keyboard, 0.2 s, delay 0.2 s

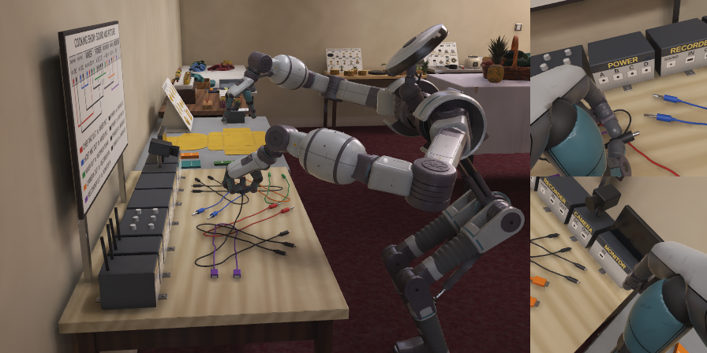R -116 470 2337, 0 100 1, -89 0 -46, 83, tips 21 -14 152, 22 125 154, 8 54 93. L -78 585 1670, -5 93 36, 99 -1 17, 0, tips 24 -43 133, 28 -68 136, 9 -56 79. Base. Camera 702, 0 30 95, 100 0 0

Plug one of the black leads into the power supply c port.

R> x1 L> a13 w5 q8
